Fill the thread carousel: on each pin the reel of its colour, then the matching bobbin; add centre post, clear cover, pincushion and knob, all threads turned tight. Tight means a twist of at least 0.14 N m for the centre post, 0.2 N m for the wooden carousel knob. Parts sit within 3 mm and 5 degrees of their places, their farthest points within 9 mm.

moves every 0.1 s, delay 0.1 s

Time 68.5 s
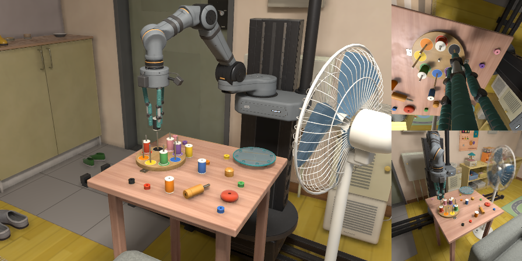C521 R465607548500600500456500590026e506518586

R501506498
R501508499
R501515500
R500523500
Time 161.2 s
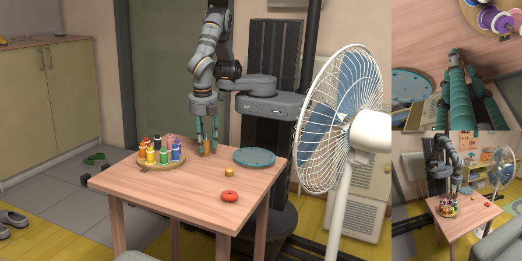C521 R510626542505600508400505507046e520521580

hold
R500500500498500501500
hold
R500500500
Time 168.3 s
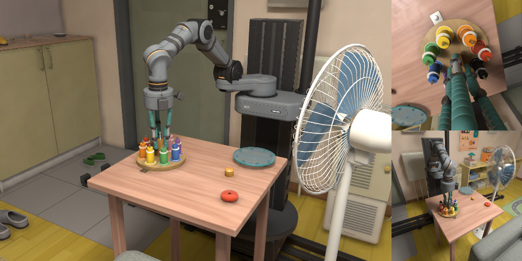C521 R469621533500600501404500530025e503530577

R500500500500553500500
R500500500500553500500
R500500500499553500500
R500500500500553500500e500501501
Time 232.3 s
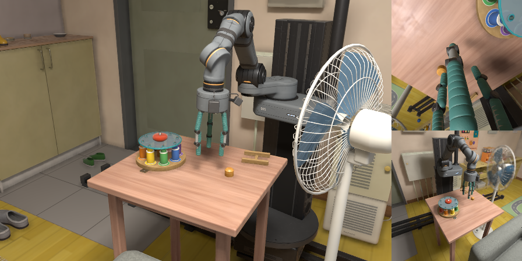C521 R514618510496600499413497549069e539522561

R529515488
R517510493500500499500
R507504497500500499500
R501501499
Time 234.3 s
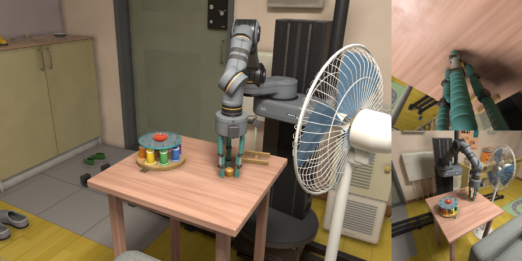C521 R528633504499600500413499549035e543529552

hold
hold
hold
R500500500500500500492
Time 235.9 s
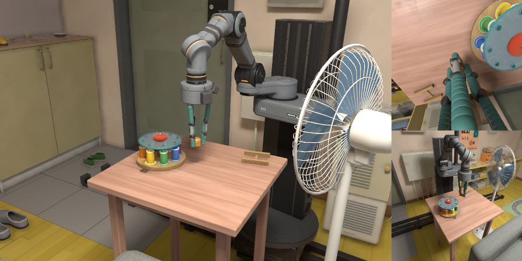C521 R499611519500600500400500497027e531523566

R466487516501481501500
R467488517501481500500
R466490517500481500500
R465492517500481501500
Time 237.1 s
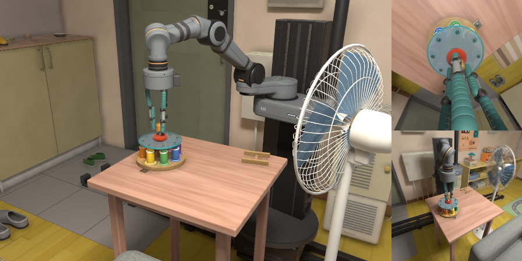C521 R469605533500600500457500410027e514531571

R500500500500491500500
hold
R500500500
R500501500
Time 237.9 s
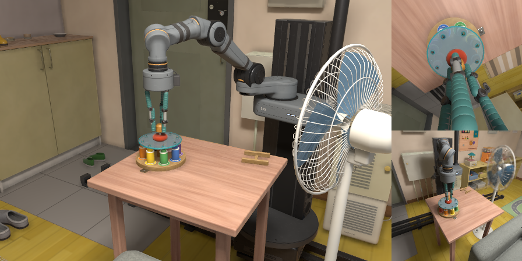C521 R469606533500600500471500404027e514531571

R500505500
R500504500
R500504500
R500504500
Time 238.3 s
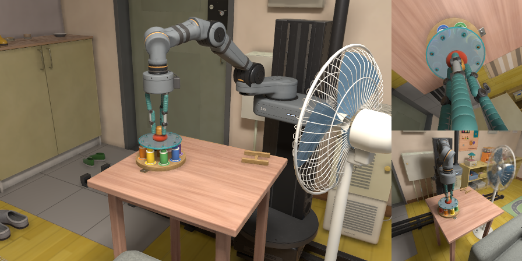C521 R469608533500600500471500404027e514531571

R500500500
hold
hold
hold
hold
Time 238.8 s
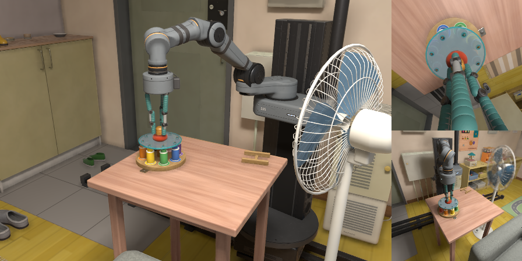C521 R469608533500600500471500404027e514531571

hold
R500500500500522500500
R500500500500545500500
R500500500500552500500
R500500500500552500500
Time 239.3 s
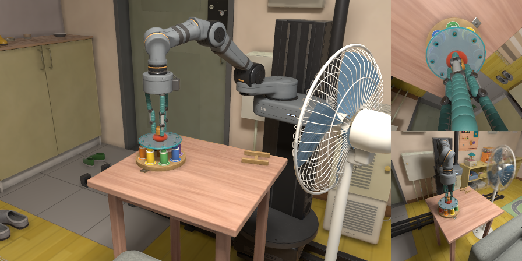C521 R469608533500600500433500426027e514531571

R500500500500552500500
R500500500500553501500
R500500500500553501500
R500500500500552500500
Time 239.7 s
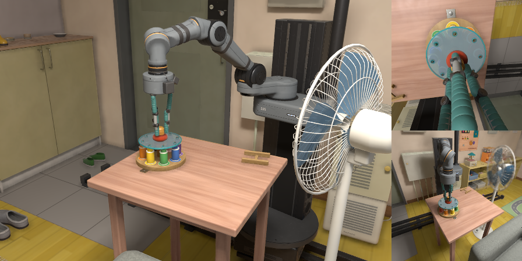C521 R469608533500600500400500496027e515530570

R500500500500552501500
R500500500500553501500
R500500500500553500500
R500500500500553501500
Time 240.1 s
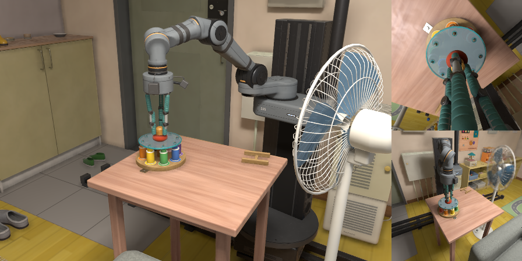C521 R469608533500600500427500568027e515530569

R500500500500553501500e501499501
R500500500500552500500
R500500500500552501500
R500500500500553501500
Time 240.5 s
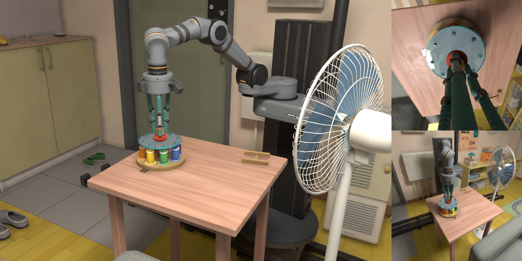C521 R469608533500600500498500600027e515530569

R500500500500553500500
R500500500500552501500
R500500500500552501500
R500500500500553500500
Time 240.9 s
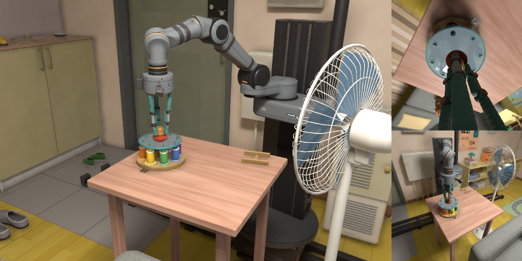C521 R469608533500600500571500571027e516529568

R500500500500553500500
R500500500500553501500
R500500500500553501500
R500500500500552500500
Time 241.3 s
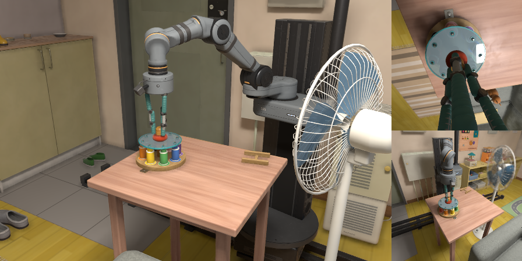C521 R469608533500600500600500498027e518528566

R500500500500552500500
R500500500500550500500
R500500500500538500500
R500500500500524500500
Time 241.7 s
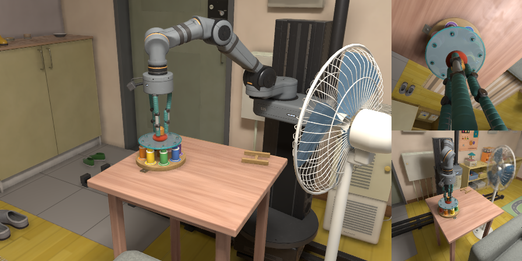C521 R469608533500600500572500430027e519529564

R500500500500519500500
R500500500500518500500
R500500500500517500500
R500500500500516500500
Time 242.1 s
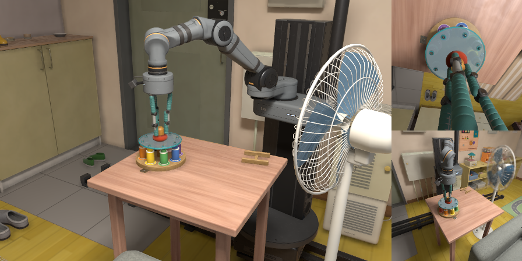C521 R469608533500600500548500412027e519529563

R500500500500510500500
hold
hold
R500500500500500500510
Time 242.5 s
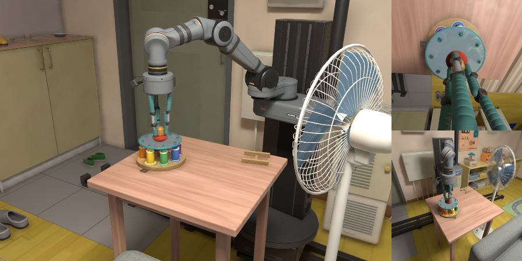C521 R469608533500600500537500407027e520530563

R500500500500500500508
hold
hold
R500500500500496500500
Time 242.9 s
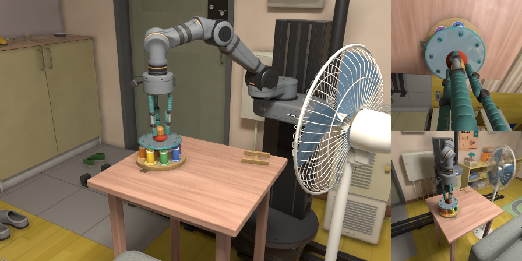C521 R469608533500600500537500407036e520530563

R500500500500478500500
R500500500500459500500
R500500500500451500500
R500500500500449500500
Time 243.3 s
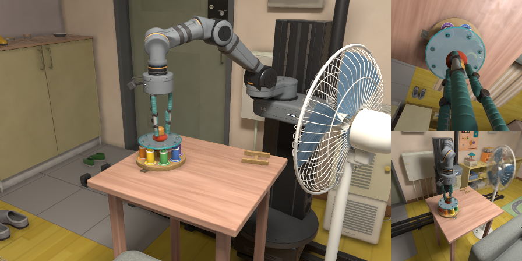C521 R469608533500600500572500430036e519529564

R500500500500448500500
R500500500500448500500
R500500500500449500500
R500500500500449500500
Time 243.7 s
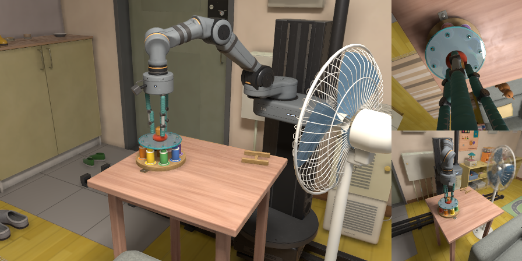C521 R469608533500600500600500501036e518529565

R500500500500449500500
R500500500500448500500
R500500500500448500500
R500500500500448500500
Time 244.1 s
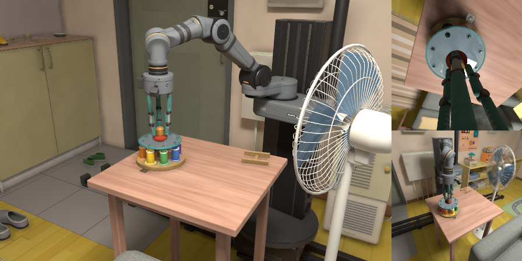C521 R469608533499600500570500572036e517528567

R500500500500449500500
R500500500501449500500
R500500500501448500500
R500500500500449499500
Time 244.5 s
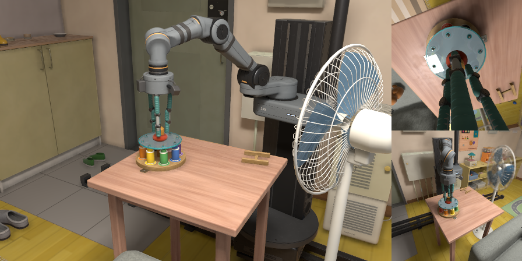C521 R469608533499600501499499600036e517528568

R500500500500449499500
R500501500500449500500
R500500500500448500500
R500500500500448500500
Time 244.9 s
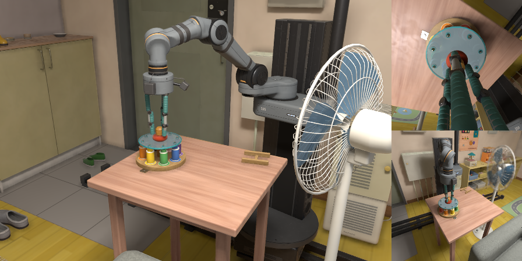C521 R469609533499600500429500570036e516529569

R499500500501448500500
R500500500501449500500
R501500500500449500500e497503504
R500500501500449500500
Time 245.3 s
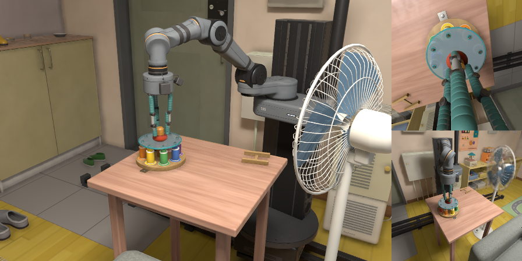C521 R469609533499600500400499499036e515530570

R499500501500449500500
R500500499500449500500
R501500499501448500500
R500500500501448500500
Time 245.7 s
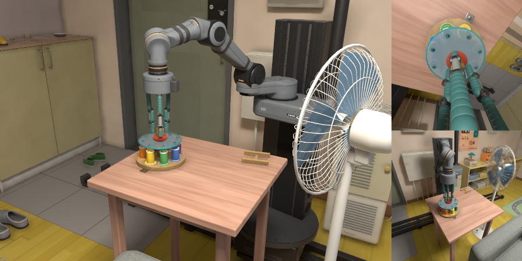C521 R469608533500600500429500429036e514531571

R500500500500448500500
R500500500500452500500
R500500501500470500500
hold
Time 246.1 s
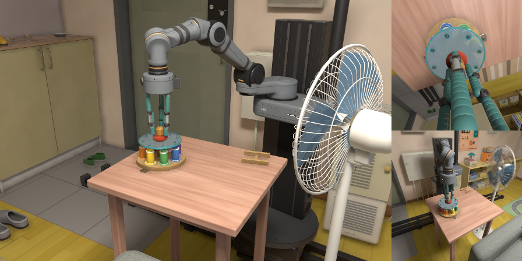C521 R469608533500600500494500400036e514531571

hold
hold
R500500500500500500489
hold
hold
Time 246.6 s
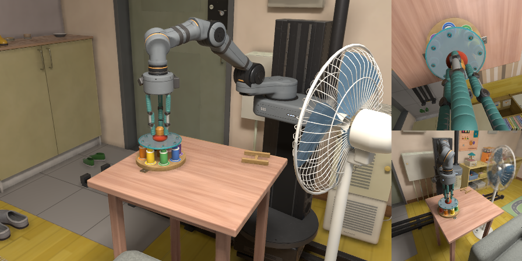C521 R469609533500600500498500400034e514531571

hold
hold
hold
R500500500500512500495
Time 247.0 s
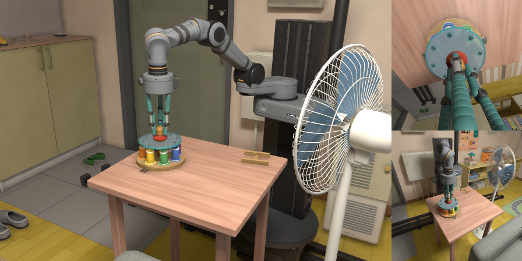C521 R469609533500600500498500400028e514531571

R500500500500533500500
R500500500500547500500
R500500500500551500500
R500500500500552500500
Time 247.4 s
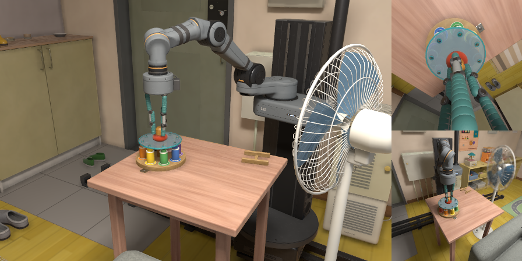C521 R469609533500600500448500415028e514531571

R500500500500552500500e499501500
R500500500500552500500
R500500501500552500500
R500500500500551500500
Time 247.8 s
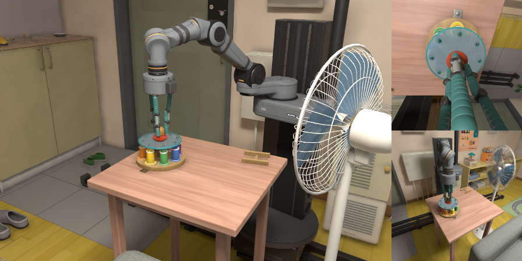C521 R469609533500600500403500477028e514531571

R500500500500552500500
R500500500500552500500
R500500500500552500500
R500500500500552500500
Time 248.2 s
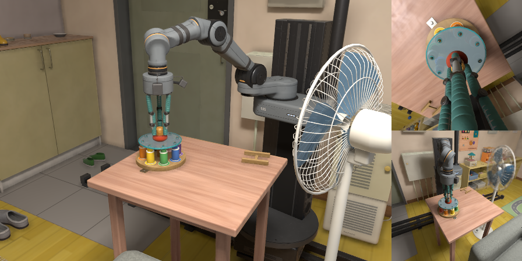C521 R469609533500600501415500553028e515530570

R500500500499552500500
R500500500499552500500
R500500500500551500500
R500500500500552500500
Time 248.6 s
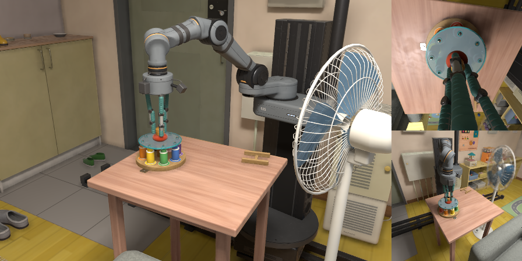C521 R469609533500600500477500597028e515529569

R500500500499552500500
R500500500500552501500e501498501
R500500500500552500500
R500500500499552500500
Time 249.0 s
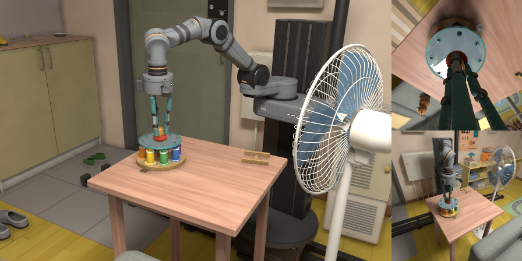C521 R469609533500600501554499584028e516529568

R500500500500552501500
R500500500499552501500
R500500500499552501500
R500500500500552500500
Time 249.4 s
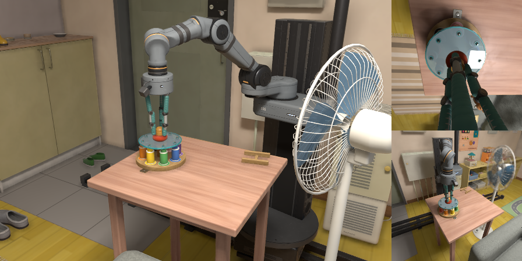C521 R469609533500600500598500522028e517529567

R500500500500552500500
R500500500500551501500
R500500500500551501500
R499500500500552501500
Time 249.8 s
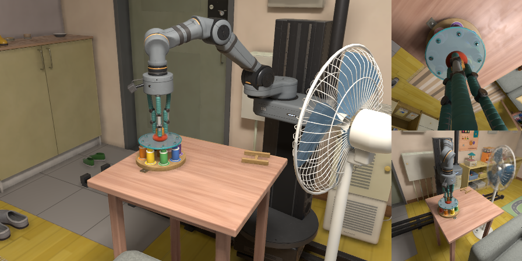C521 R469609533500600500584500446028e518529565

R499500500500552501500
R499500500500541501500
R499500500500520501500
hold
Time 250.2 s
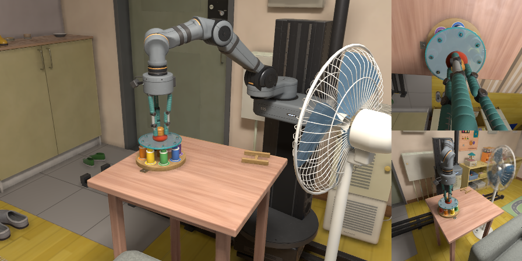C521 R469609533500600500534500406028e519529564

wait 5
R498500500
hold
hold
R499500500500500501510
